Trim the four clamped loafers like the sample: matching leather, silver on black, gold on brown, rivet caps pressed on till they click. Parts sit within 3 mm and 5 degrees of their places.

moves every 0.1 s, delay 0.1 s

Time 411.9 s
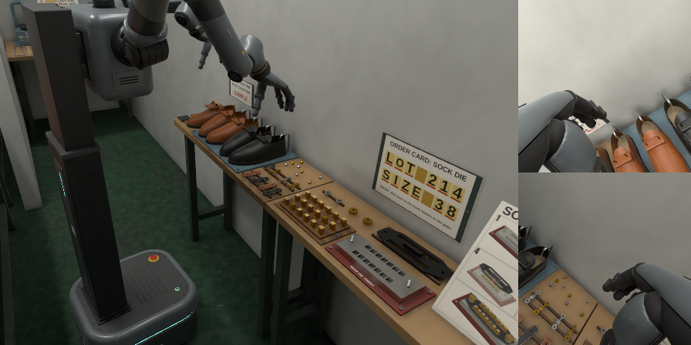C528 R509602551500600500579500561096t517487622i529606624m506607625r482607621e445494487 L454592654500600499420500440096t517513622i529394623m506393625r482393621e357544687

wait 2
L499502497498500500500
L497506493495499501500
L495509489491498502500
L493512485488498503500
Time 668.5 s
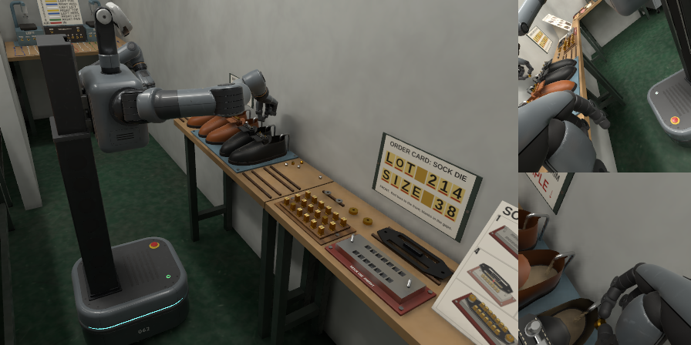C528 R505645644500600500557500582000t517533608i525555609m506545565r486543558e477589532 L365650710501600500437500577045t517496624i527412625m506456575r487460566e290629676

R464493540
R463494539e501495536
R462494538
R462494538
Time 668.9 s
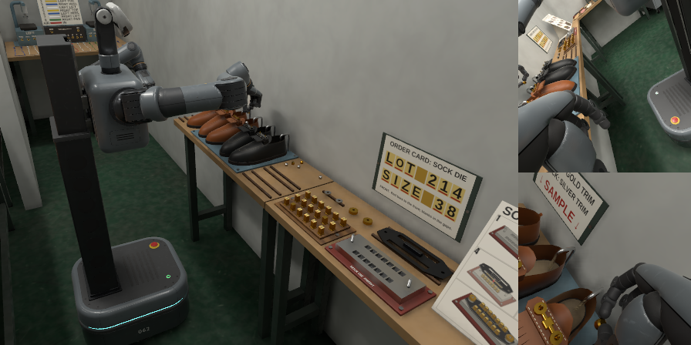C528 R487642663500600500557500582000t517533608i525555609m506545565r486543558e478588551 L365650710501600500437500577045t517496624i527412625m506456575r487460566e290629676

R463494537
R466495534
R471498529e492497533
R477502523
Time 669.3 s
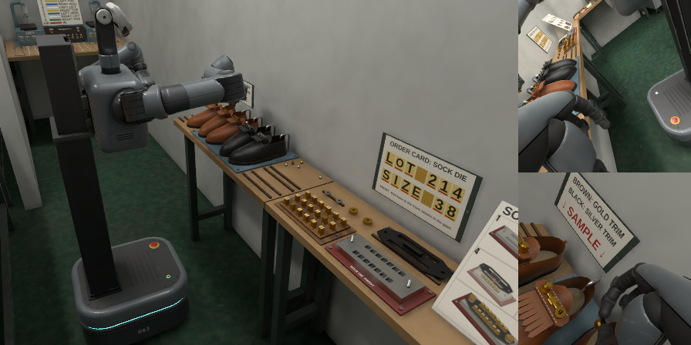C528 R473640676500600500557500582000t517533608i525555609m506545565r486543558e476588563 L365650710501600500437500577045t517496624i527412625m506456575r487460566e290629676

R486508514
R494512505
R500509501
hold
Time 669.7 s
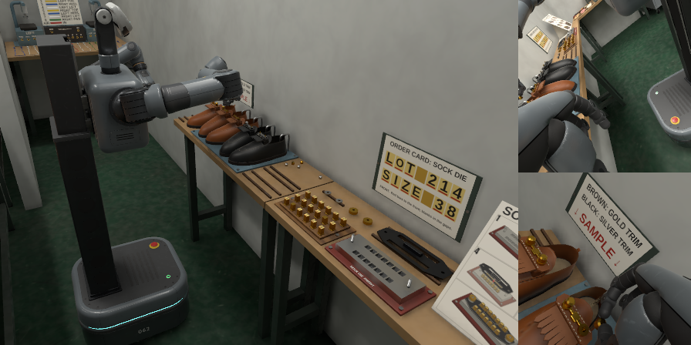C528 R468644681500600500557500582000t517533608i525555609m506545565r486543558e474589571 L365650710501600500437501577045t517496624i527412625m506456575r487460566e290629676

R500500500
hold
hold
R498502500
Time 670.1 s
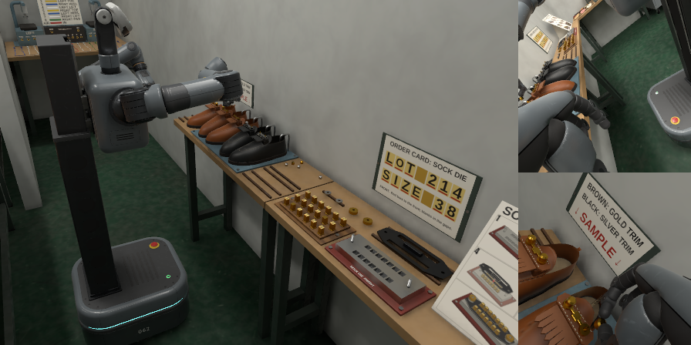C528 R468644681500600500557500582000t517533608i525555609m506545565r486543558e474589571 L365650710501600500437501577045t517496624i527412625m506456575r487460566e290629676

R495505500
R495506500
R497505501
R498503501
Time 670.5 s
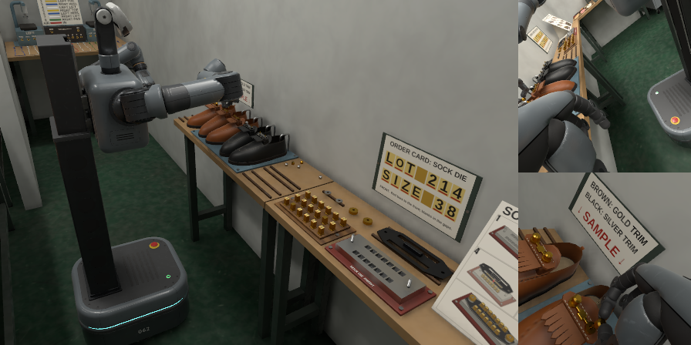C528 R466646681500600500557500582000t517533608i525555609m506545565r486543558e474590571 L365650710501600500437501577045t517496624i527412625m506456575r487460566e290629676

hold
R500500499
hold
hold
R500502500
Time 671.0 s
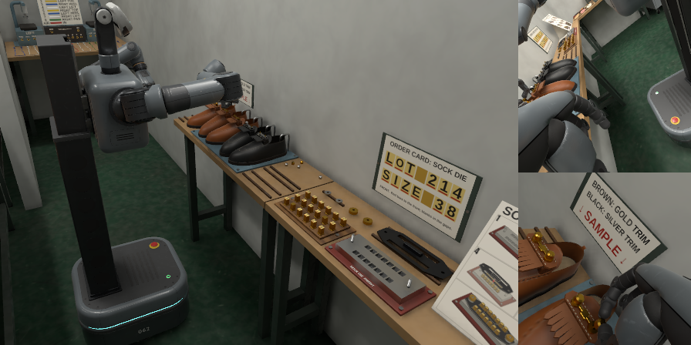C528 R466647681500600500557500582000t517533608i525555609m506545565r486543558e474591571 L365650710501600500437501577045t517496624i527412625m506456575r487460566e290629676

R500503500
R500504500
R500504500
R500504500
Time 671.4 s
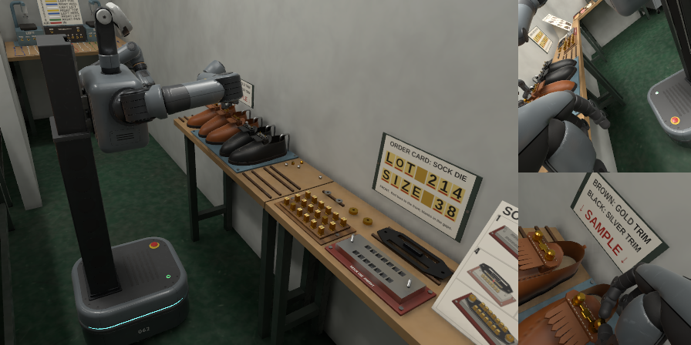C528 R466648681500600500557500582000t517533608i525555609m506545565r486543558e474591572 L365650710501600500437501577045t517496624i527412625m506456575r487460566e290629676

R500503500
R500503499
R500503499
R500503499
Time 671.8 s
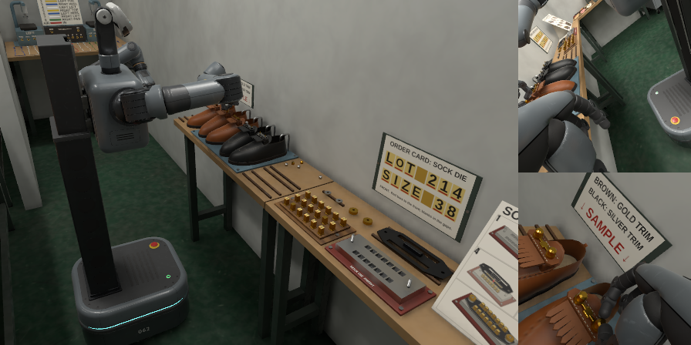C528 R466649682500600500557500582000t517533607i525555609m506545565r486543558e474592572 L365650710501600500437501577045t517496624i527412625m506456575r487460566e290629676

R500500500
hold
hold
R500500499
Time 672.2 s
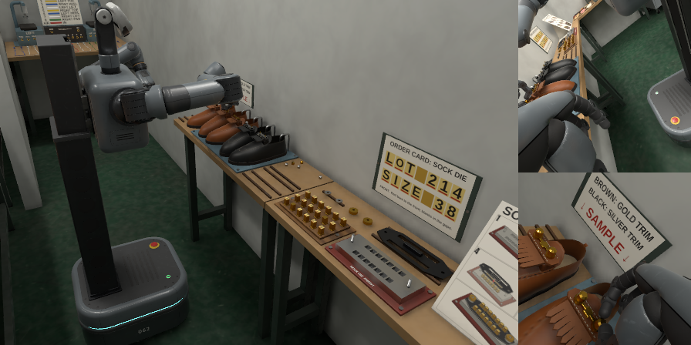C528 R466649682500600500557500582000t517533607i525555609m506545565r486543558e474592572 L365650710501600500437501577045t517496624i527412625m506456575r487460566e290629676

hold
hold
hold
Rt501507497i499492495
Rt502511495i499489493
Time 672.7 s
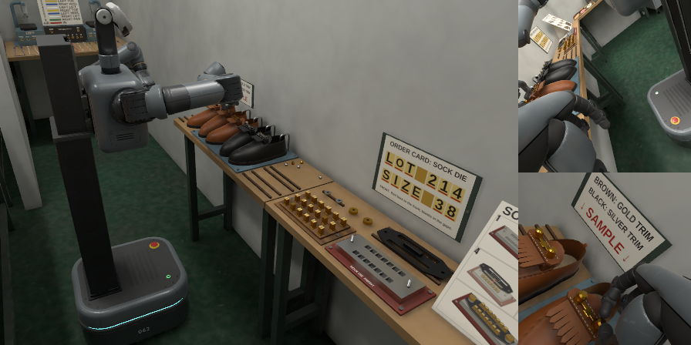C528 R466649682500600500557500582000t517533607i525555609m506545565r486543558e474592572 L365650710501600500437501577045t517496624i527412625m506456575r487460566e290629676

R500502499m500500499
Rt502512495i499488493r500500499
R500503499m500500498
R500505500
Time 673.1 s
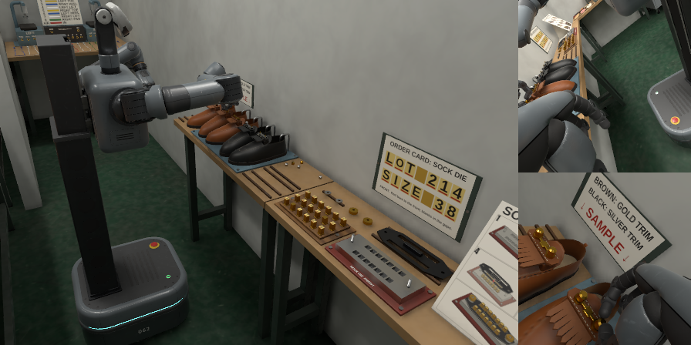C528 R466649682500600500557500582000t517534607i525555610m506545564r486543557e474592572 L365650710501600500437501577045t517496624i527412625m506456575r487460566e290629676

R500506500
R500507499
R500508499
R500508499
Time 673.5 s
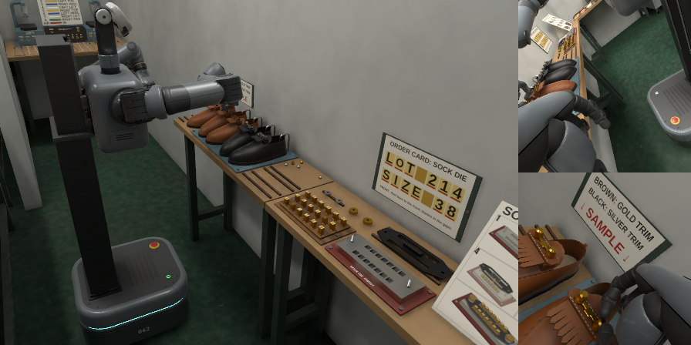C528 R466649682500600501557499582000t516534607i525555610m506545563r486542557e474592572 L365650710501600500437501577045t517496624i527412625m506456575r487460566e290629676

R500509499
R500510499
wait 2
R500508499t502508497i499492495
R500506499t501502499i500498499
R500505499t500499500i500501500
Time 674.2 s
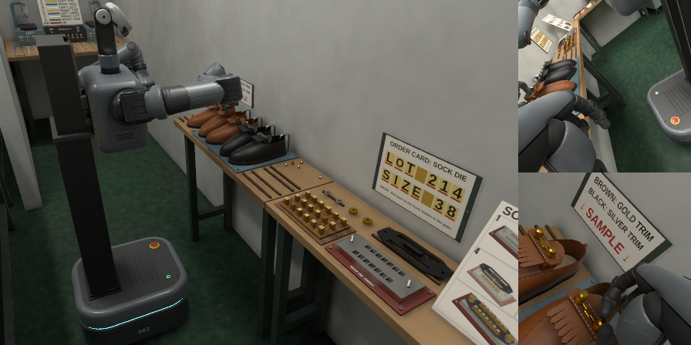C528 R466650682500600501557499582000t516534607i525555609m506545563r486542557e474593572 L365650710501600500437501577045t517496624i527412625m506456575r487460566e290629676

R500503499t500498500i500501500
R500496499t500497501i500502501
R501488498t500496501i500503501
R508486490t500493502i501509500m500499503r500499502
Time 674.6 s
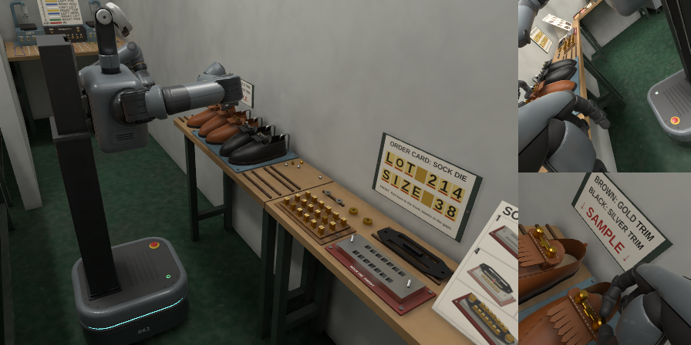C528 R466649681500600500557500582003t516531607i525557609m506545563r486542557e474592572 L365650710501600500437501577045t517496624i527412625m506456575r487460566e290629676

R516489479t501494500i501509499m500499507r500499505
R525494469t501498500m500498507r500498506e508494466
R530499463m500500506r500499506e507495462
R533501459m500500505r500499505
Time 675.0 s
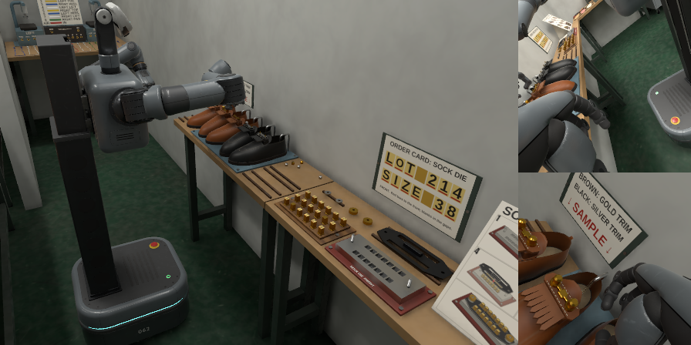C528 R476645669500600500557499582011t517527607i526566609m506543571r487540563e477590558 L365650710501600500437501577045t517496624i527412625m506456575r487460566e290629676

R533501458m500501504
R533501458r500500502
R534501459e497496460
R534501458
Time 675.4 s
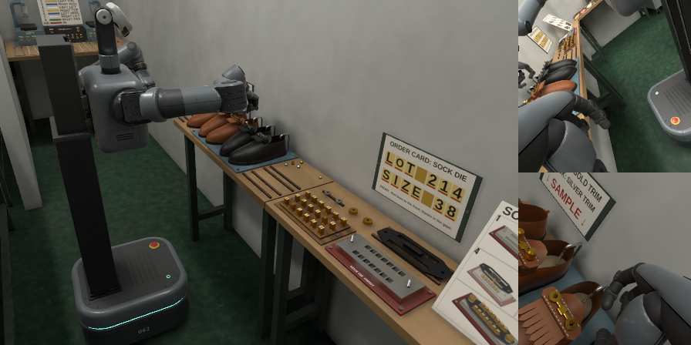C528 R491645652500600501557499582012t517527607i526566609m506544575r487540566e478589539 L365650710501600500437501577045t517496624i527412625m506456575r487460566e290630676

R534501458
R533501458
R534501458
R534501458e490496473
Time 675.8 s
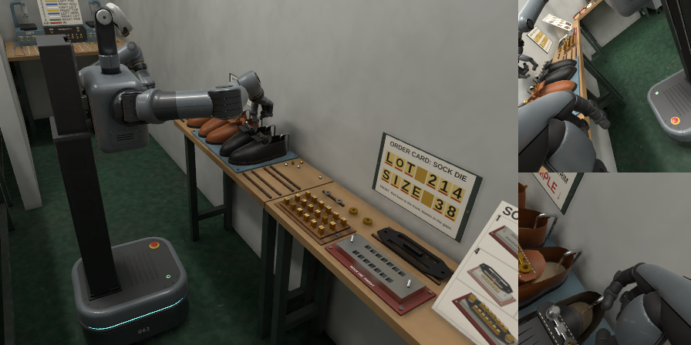C528 R506646634500600500557500582012t517527607i526566609m506544575r487540566e474589524 L365650710501600500437501577045t517496624i527412625m506456575r487460566e290630676

R534501459e489494475
R533503459
R533506459
R532512460
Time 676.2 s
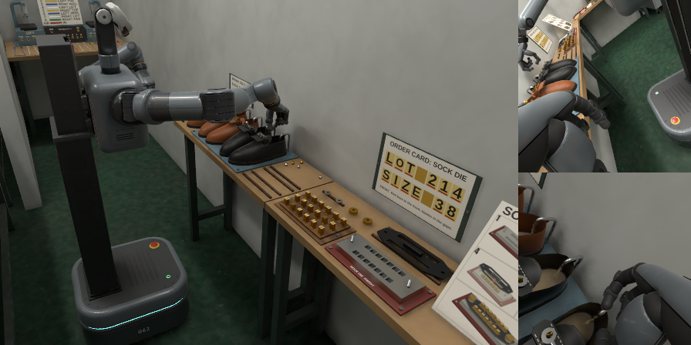C528 R519647618500600500557500582012t517527607i526566609m506544575r487540566e471588516 L365650710501600500437501577045t517496624i527412625m506456575r487460566e290629676

R530520463
R524530470
R517537479
R509538488e503510502
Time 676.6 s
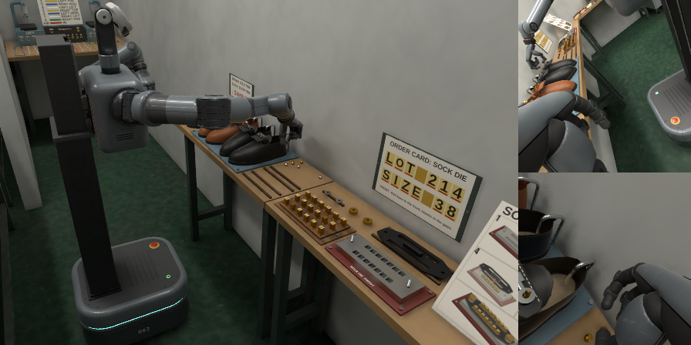C528 R532659603500600500557500582012t517527607i526566609m506544575r487540566e469592510 L365650710501600500437501577045t517496624i527412625m506456575r487460566e290629676

R504533495
R501525499
R500518500
R500509500
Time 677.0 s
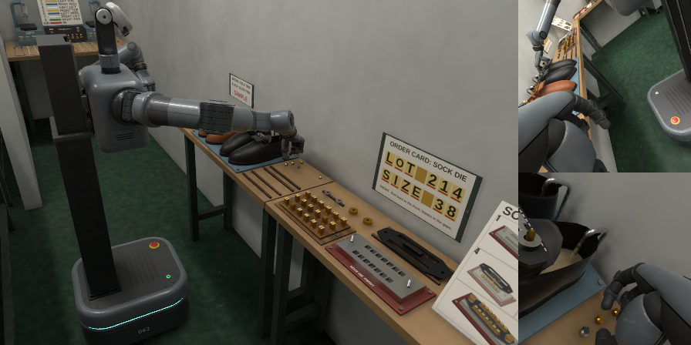C528 R533671602500600500557500582012t517527607i526566609m506544575r487540566e470596511 L365650710501600500437501577045t517496624i527412625m506456575r487460566e290629676

hold
hold
R500500500
R500501500
R498504499
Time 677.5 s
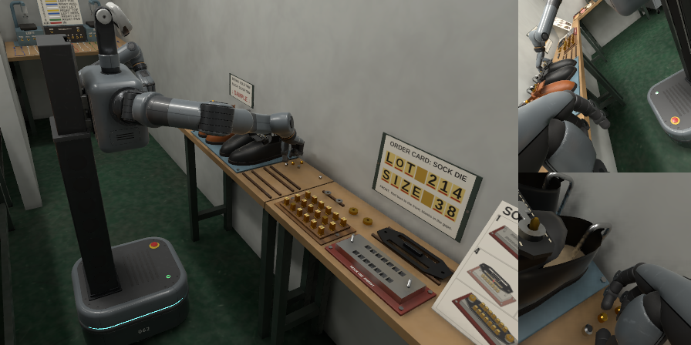C528 R533672602500600500557500582012t517527607i526566609m506544575r487540566e470596511 L365650710501600500437501577045t517496624i527412625m506456575r487460566e290629676

R495508499
R495511498
R497511499
R499509500
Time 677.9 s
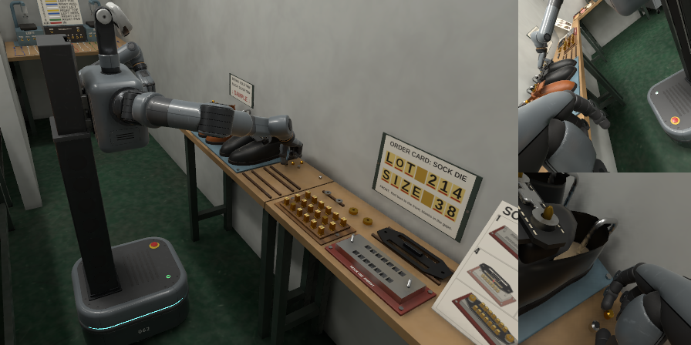C528 R531675601500600500557500582012t517527607i526566609m506544575r487540566e470598511 L365650710501600500437501577045t517496624i527412625m506456575r487460566e290629676

R500507500
hold
hold
R500500499
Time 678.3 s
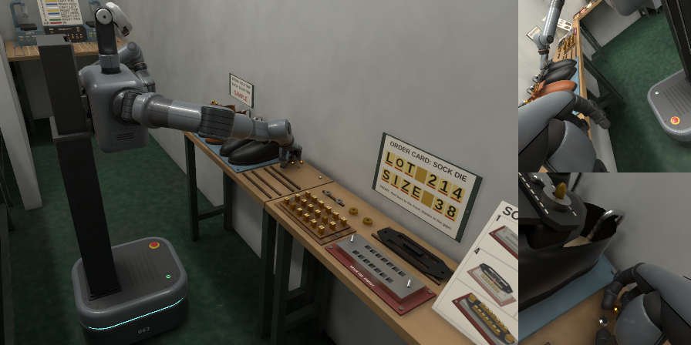C528 R531678601500600500557500582012t517527607i526566609m506544575r487540566e470598511 L365650710501600500437501577045t517496624i527412625m506456575r487460566e290629676

hold
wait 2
Rt500505500i500496500
hold
Ri500496500
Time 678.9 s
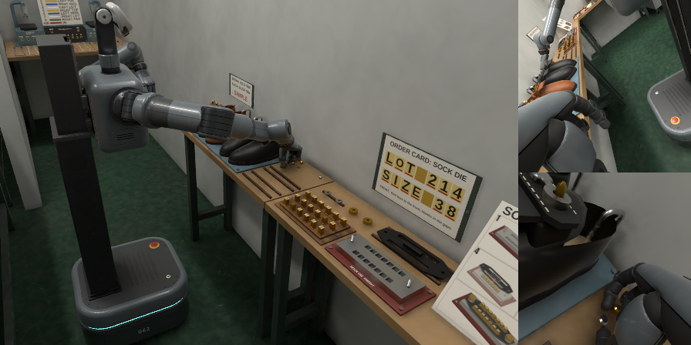C528 R531678601500600500557500582009t517529607i526564609m506544575r487540566e470598511 L365650710501600500437501577045t517496624i527412625m506456575r487460566e290629676

Ri500496500
Ri500496500
Rt500501500i500496500
Rt500502500i500495500
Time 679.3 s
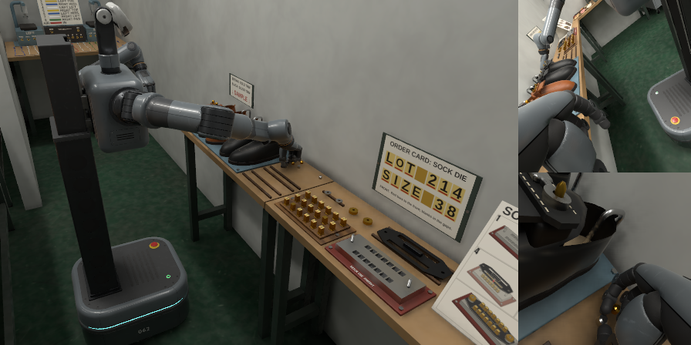C528 R531678601500600500557500582003t517532607i525559609m506544575r487540566e470598511 L365650710501600500437501577045t517496624i527412625m506456575r487460566e290629676

Rt500503500i500495500
Rt500499500i500500499
Rt500502499i500499499m500500499r500500499
Rt501503498i500498498m500500497r500500497
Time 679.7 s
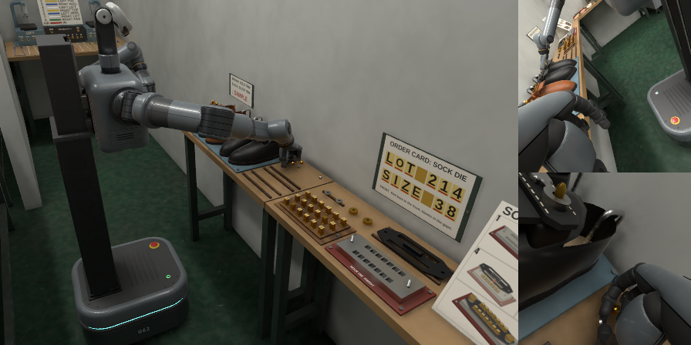C528 R531678601500600500557500582002t517532608i525557609m506544575r487540566e470598511 L365650710501600500437501577045t517496624i527412625m506456575r487460566e290629676

hold
Rt501504499i500497499m500500497r500500497
Rm500500497r500500497
Ri500497499m500500497r500500497
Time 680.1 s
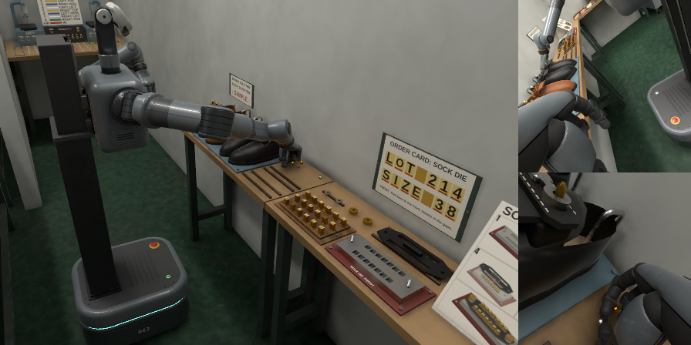C528 R531678601500600500557500582000t517534607i525557608m506544571r487540562e470598511 L365650710501600500437501577045t517496624i527412625m506456575r487460566e290629676

Ri500496499m500500497r500500497
Rm500500497
R500496500
R500489500m500500497r500501498
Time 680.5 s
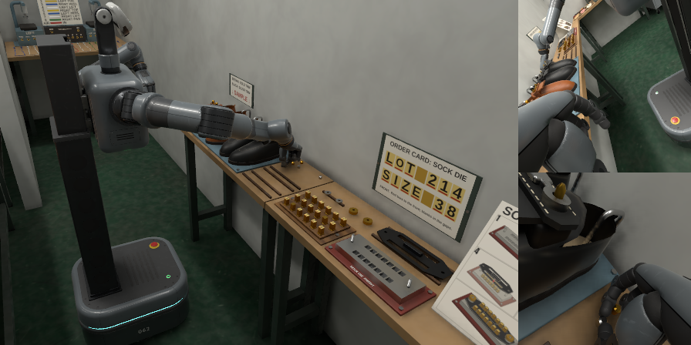C528 R531677601500600500557500582000t517534607i525556609m506544567r487540560e470598511 L365650710501600500437501577045t517496624i527412625m506456575r487460566e290629676

R499478501
R498469502
R495461505
R490456510499499500500e496482498
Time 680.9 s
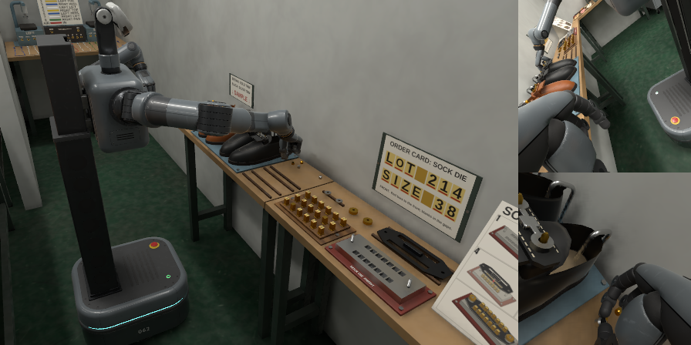C528 R530665602500600500557500582000t517534607i525556609m506544565r487541558e468594509 L365650710501600500437501577045t517496624i527412625m506456575r487460566e290629676

R483456517e498482502
R475463525e500487504
R469472531e503491508
R465481536500499500500e506494512
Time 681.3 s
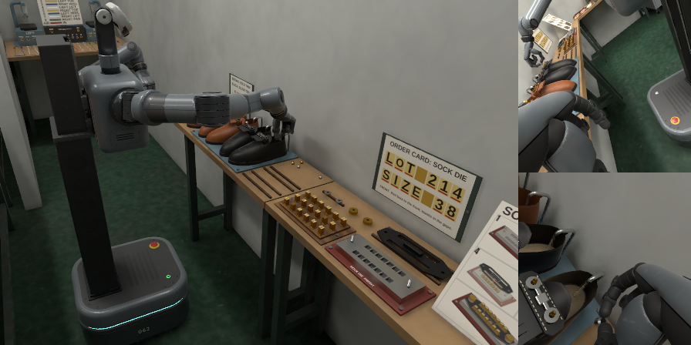C528 R520649612501600500557500582000t517534607i525556609m506544565r487541558e468587510 L365650710501600500437501577045t517496624i527412625m506456575r487460566e290629676

R464489537
R464494537500499501500
R467496533500499501500
R472497528
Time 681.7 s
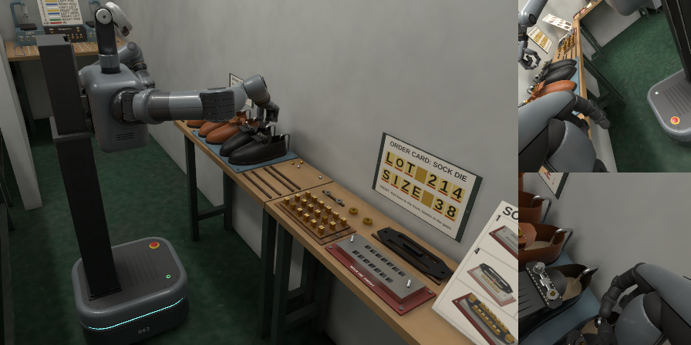C528 R504645627500600499556501583000t517534607i525556609m506544565r487541558e472587518 L365650710501600500437501577045t517496624i527412625m506456575r487460566e290629676

R478497522
R483498516500499500500
R490499510e502497507
hold
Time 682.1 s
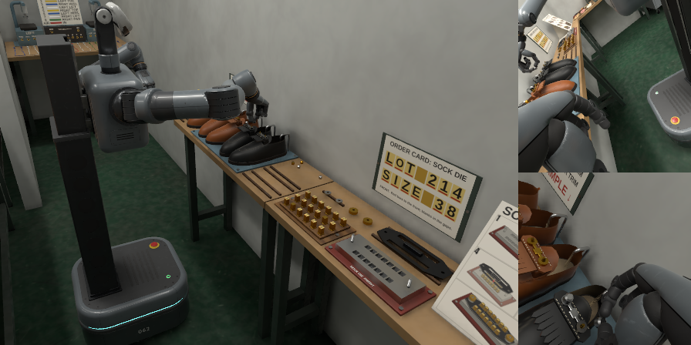C528 R497644634500600499555501584000t517534607i525556609m506544565r487541558e474587523 L365650710501600500437501577045t517496624i527412625m506456575r487460566e290629676

hold
hold
R498503499
R495506500
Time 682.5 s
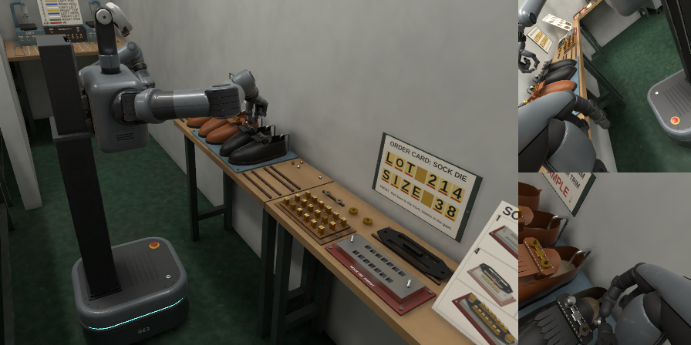C528 R496645634500600499555501584000t517534607i525556609m506544565r487541558e474587523 L365650710501600500437501577045t517496624i527412625m506456575r487460566e290629676

R495507500
R497506500
hold
R499501500
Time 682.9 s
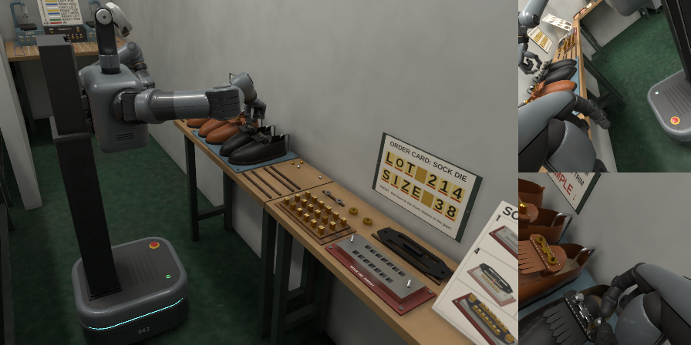C528 R495647634500600499555501584000t517534607i525556609m506544565r487541558e474588523 L365650710501600500437501577045t517496624i527412625m506456575r487460566e290629676

hold
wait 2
R501502500
R500503500
R500504500
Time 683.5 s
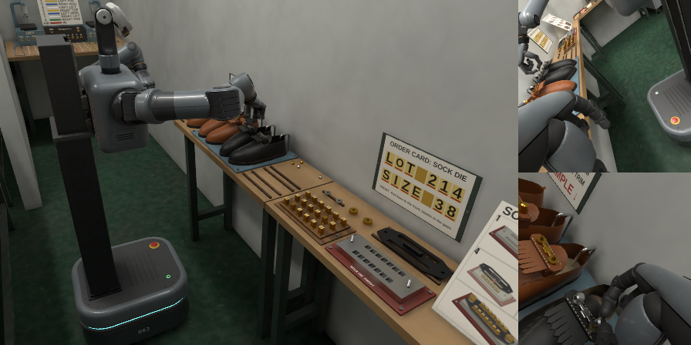C528 R495648634500600499555501584000t517534607i525556609m506544565r487541558e474589523 L365650710501600500437501577045t517496624i527412625m506456575r487460566e290629676

R500504500
R500504499
R500504499
R500504500
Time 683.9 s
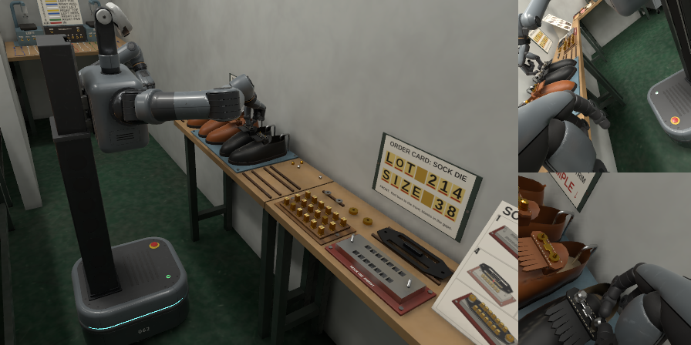C528 R495649634500600499555501584000t517534607i525556609m506544565r487541558e474590523 L365650710501600500437501577045t517496624i527412625m506456575r487460566e290629676

R500503500
hold
R500500500
hold
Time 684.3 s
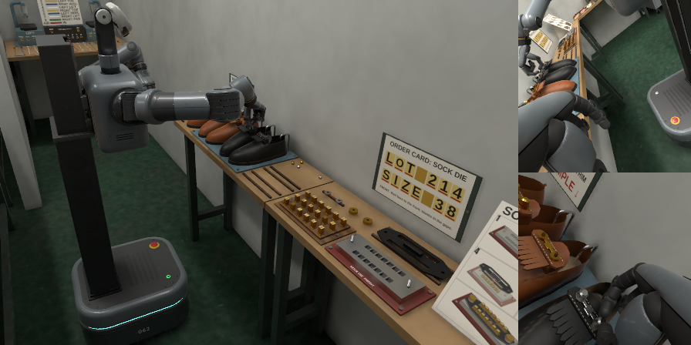C528 R495649634500600500555500584000t517534607i525556609m506544565r487541558e474590523 L365650710501600500437501577045t517496624i527412625m506456575r487460566e290629676

hold
hold
Rt500504499i500496498r500501500
hold
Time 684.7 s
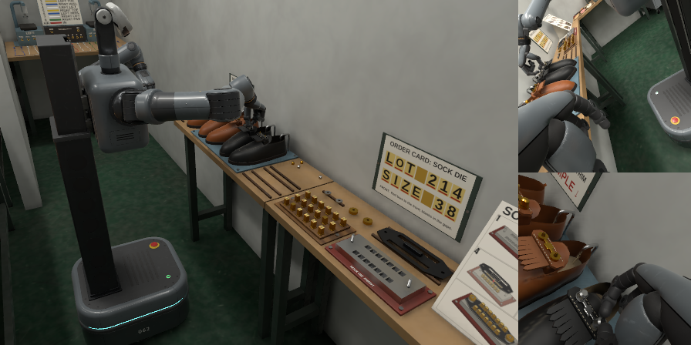C528 R495649634500600499555501584000t517534607i525556609m506544565r487541558e474590523 L365650710501600500437501577045t517496624i527412625m506456575r487460566e290629676

Rt501507497i500493496m500500501
Rt501511496i499490494
R500502500t502512495i499489493m500501499
R500503500r500500499
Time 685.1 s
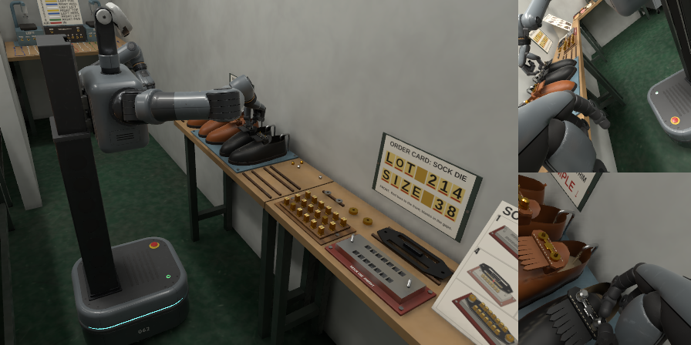C528 R495649634500600499555501584000t517534608i525556609m506544566r487542558e474590523 L365650710501600500437501577045t517496624i527412625m506456575r487460566e290629676

R500504500
R501505500m500500499
R501505499r500501499
R500506499
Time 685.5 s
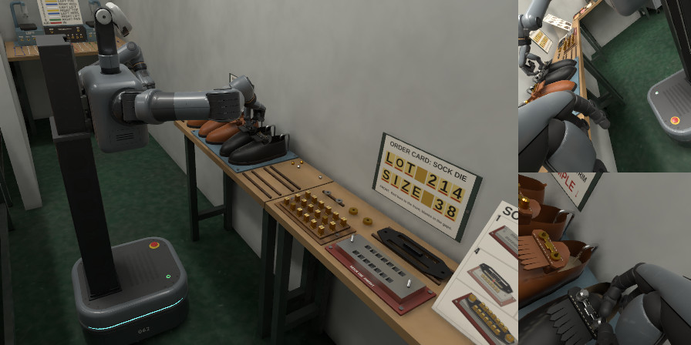C528 R495650634500600500555500584000t517534608i525556609m506545564r487542557e475590523 L365650710501600500437501577045t517496624i527412625m506456575r487460566e290629676

R500507500
R500508500
R500509499
R501509499
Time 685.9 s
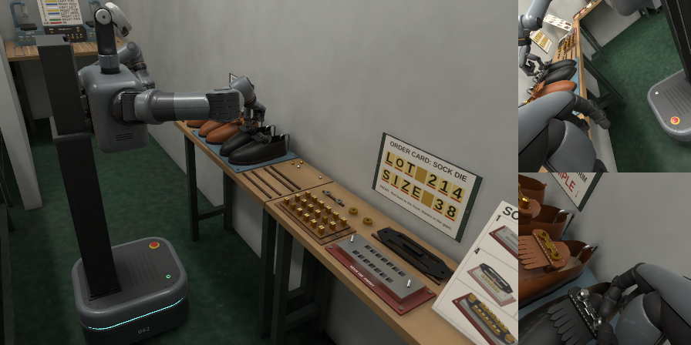C528 R495650634501600500555500584000t517534607i525556609m506545564r486543556e475590523 L365650709501600500437501577045t517496624i527412625m506456575r487460566e290629676

R501510499
hold
hold
R501507499t501506498i499494497
R501505499t500501500i500499500
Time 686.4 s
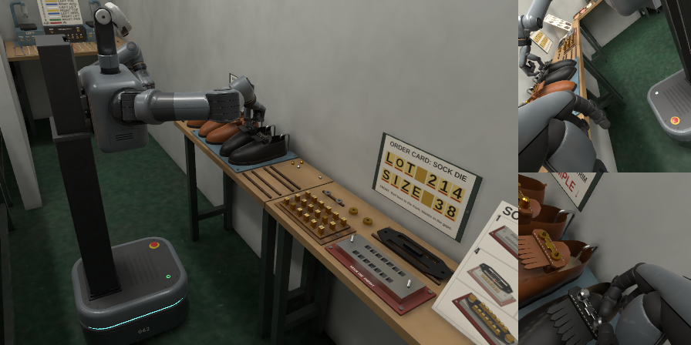C528 R495650634501600500555500584000t517534607i525556608m506545564r486543556e475590523 L365650709501600500437501577045t517496624i527412625m506456575r487460566e290629676

Rt500499500i500501500
R500503499t500498500i500502500
R500495500t500497500i500503500
R500485500t500496501i500503500
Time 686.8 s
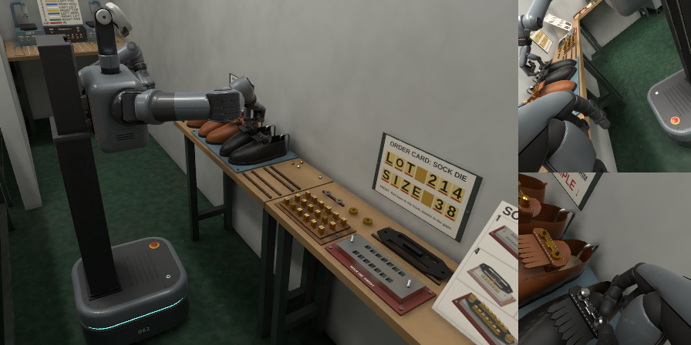C528 R495650634500600499555501584003t516532607i525558608m506545564r486543556e474590523 L365650710501600500437501577045t517496624i527412625m506456575r487460566e290629676

R500472499500500499500t500493501i501509500m500499504r500498504
R500463498t501496501m500500506r500497506
R503457493499500498500i501505500m500500506r500497507
R508458485499501498500m500500506r500499506e490480488
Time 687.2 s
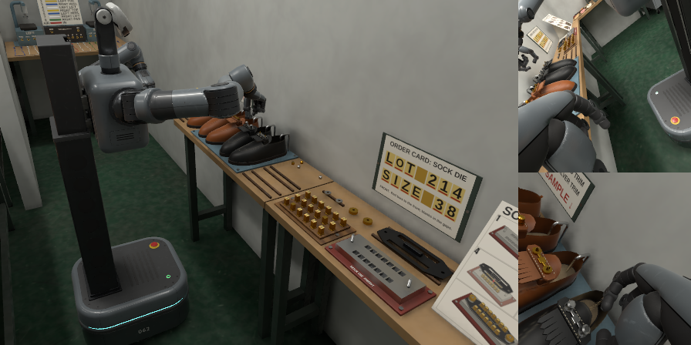C528 R496635633502600499555500584012t517527608i526566608m506544569r487540562e473584521 L365650710501600500437501577045t517496624i527412625m506456575r487460566e290629676

R513481472499501498500m500500505r500500504
R518508462499501498500m500499504
R523527461499500498500r500500501
R528534466499500498500m500500501r500500501
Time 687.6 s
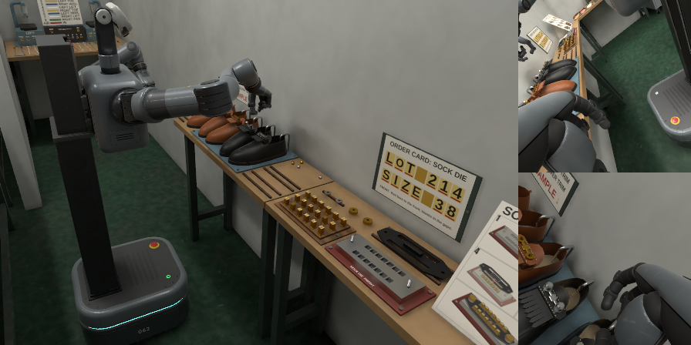C528 R503635619505600498556499583011t517527608i526566608m506544574r487540566e467583511 L365650710501600500437501577045t517496624i527412625m506456575r487460566e290629676

R533536472499501497500
R537534477499501497500
R540532480499500497500
R542531483499500497500e505510504
